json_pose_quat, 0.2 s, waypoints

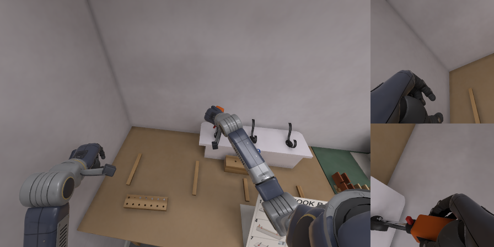R 647 -289 1153, 50 -57 -65, 75 66 -1, 36, tips 16 20 124, 22 70 125, 4 70 125, -12 68 122, -27 65 109. L 459 212 1216, 26 0 -97, -97 0 -26, 13, tips 15 -27 124, 15 -67 126, 6 -43 74, -10 -41 66, -22 -39 60. Base. Camera 114 -17 1707, 69 -14 -71, -20 -98 0
{"right": {"position": [0.647, -0.289, 1.153], "rotation": [0.380, 0.370, 0.829, -0.177], "gripper": 0.036, "thumb": [0.016, 0.020, 0.124], "index": [0.022, 0.070, 0.125], "middle": [0.004, 0.070, 0.125], "ring": [-0.012, 0.068, 0.122], "little": [-0.027, 0.065, 0.109]}, "left": {"position": [0.459, 0.212, 1.216], "rotation": [0.092, -0.703, 0.700, -0.091], "gripper": 0.013, "thumb": [0.015, -0.027, 0.124], "index": [0.015, -0.067, 0.126], "middle": [0.006, -0.043, 0.074], "ring": [-0.010, -0.041, 0.066], "little": [-0.022, -0.039, 0.060]}, "base": [0.000, 0.000, 0.000]}

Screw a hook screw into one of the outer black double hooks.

{"right": {"position": [0.646, -0.288, 1.151], "rotation": [0.379, 0.370, 0.830, -0.176], "gripper": 0.021, "thumb": [0.016, 0.059, 0.110], "index": [0.021, 0.049, 0.118], "middle": [0.004, 0.060, 0.122], "ring": [-0.012, 0.064, 0.120], "little": [-0.026, 0.065, 0.108]}, "left": {"position": [0.458, 0.213, 1.216], "rotation": [0.094, -0.702, 0.699, -0.092], "gripper": 0.014, "thumb": [0.015, -0.026, 0.124], "index": [0.015, -0.066, 0.125], "middle": [0.006, -0.044, 0.074], "little": [-0.021, -0.039, 0.060]}, "base": [0.001, 0.000, 0.000]}
